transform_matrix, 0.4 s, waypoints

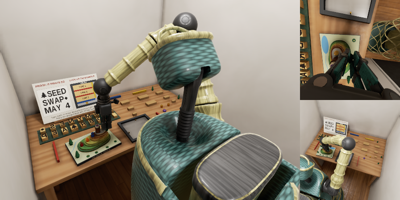R 516 69 145, 0 0 -100, -99 17 0, 12. Base. Camera -219 348 740, 69 -54 -49, -59 -80 5
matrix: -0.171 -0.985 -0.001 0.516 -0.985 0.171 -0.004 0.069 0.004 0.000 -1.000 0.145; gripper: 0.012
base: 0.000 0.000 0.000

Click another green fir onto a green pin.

matrix: -0.147 -0.989 -0.009 0.489 -0.989 0.147 0.003 0.168 -0.002 0.009 -1.000 0.109; gripper: 0.000
